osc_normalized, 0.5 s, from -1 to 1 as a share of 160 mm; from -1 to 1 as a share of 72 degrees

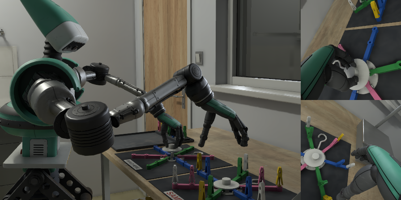R 524 -285 187, 0 0 -100, 100 0 0, 96, tips 15 -12 123, 21 106 124, 4 106 125, -13 107 122, -28 104 102. L 472 181 62, 0 0 -100, -88 48 0, 20, tips 15 -28 124, 24 -62 125, 6 -64 125, -10 -43 56, -22 -42 50. Base. Camera 187 -1243 441, 14 98 -13, 99 -14 -2

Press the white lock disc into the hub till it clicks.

[0.000, 0.000, 0.000, 0.000, 0.000, 0.000, -1.00, 0.000, 0.000, 0.000, 0.000, 0.000, 0.000, 0.000, 0.000, 0.000, 0.000, 0.000, 0.000, 0.000, 0.000, 0.000, 0.002, -0.006, -0.024, 0.009, -0.023, -0.007, 0.88, 0.000, 0.000, 0.000, 0.000, 0.000, 0.000, 0.000, 0.000, 0.000, 0.000, 0.000, 0.000, 0.000, 0.000, 0.000, 0.000, 0.000, 0.000]
